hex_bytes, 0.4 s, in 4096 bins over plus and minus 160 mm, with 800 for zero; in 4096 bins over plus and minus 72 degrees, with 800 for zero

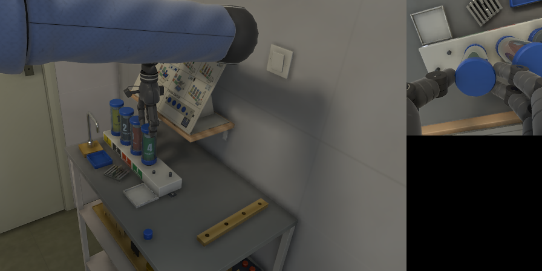R -141 613 1075, 1 100 -1, -37 1 93, 49, tips 0 -36 176, 15 35 178, -15 35 178. Base. Camera 814, 4 51 86, 100 -8 0

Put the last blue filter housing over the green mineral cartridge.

7FC8088007F87FBC96C6C800800800800800800800800800800800800
